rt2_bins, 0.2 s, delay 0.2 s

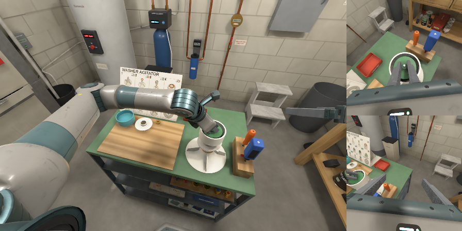R 611 -363 345, 69 36 -63, 37 -92 -11, 128. L 556 -60 227, 40 -48 -78, -76 -65 0, 20. Base. Camera 134 18 701, 68 17 -72, 24 -97 0

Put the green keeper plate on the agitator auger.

0 128 128 128 128 128 128 0 128 129 127 128 128 128 255 128 128 128
